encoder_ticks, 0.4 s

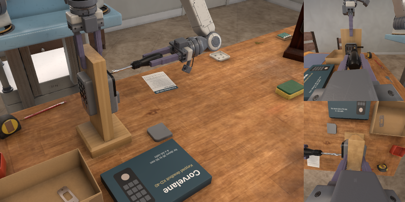R joints -24 30 88 0 62 24, 708 10 285, 0 0 -100, 1 -100 0, 35. L joints 33 66 85 61 105 -150, 690 203 227, 0 -100 0, -100 0 9, 33. Torso joints 726. Camera 1364 -194 649, -69 41 -60, 52 86 -1
1770,2393,3044,2048,2755,2320,35,2418,2802,3017,2741,3239,337,33,726

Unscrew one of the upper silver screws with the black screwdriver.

1768,2400,3045,2049,2748,2328,25,2411,2810,3002,2747,3241,1094,23,726
